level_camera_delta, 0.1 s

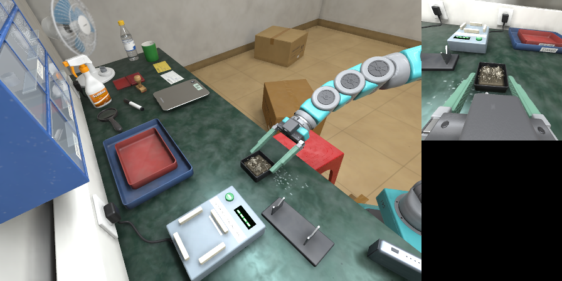R 108 483 390, -76 46 -46, -52 0 86, 75. Camera 511, -7 71 71, 100 10 0

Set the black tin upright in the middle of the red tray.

R500500500500500500490
